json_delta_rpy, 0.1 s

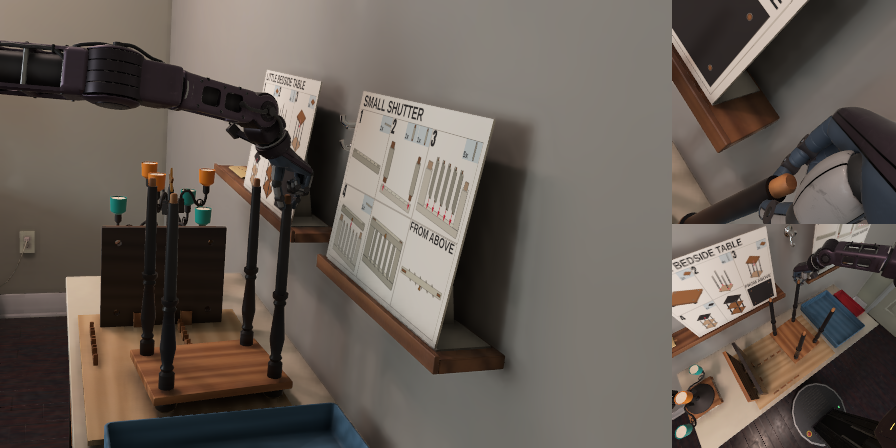R 690 -152 413, 0 -1 -100, 94 35 -1, 5, tips 12 27 104, 13 53 105, 6 36 58, -8 34 52, -17 33 47. Base. Camera 271 -1474 707, 36 91 -23, 93 -35 9

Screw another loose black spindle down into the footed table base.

{"arm": {"position": {"x": 0.5, "y": 0.5, "z": 0.0}, "rotation": {"roll": 0.1, "pitch": 0.4, "yaw": -8.4}, "grip": 0.00, "middle": {"middle_x": 0.0, "middle_y": 0.1, "middle_z": -2.6}}}
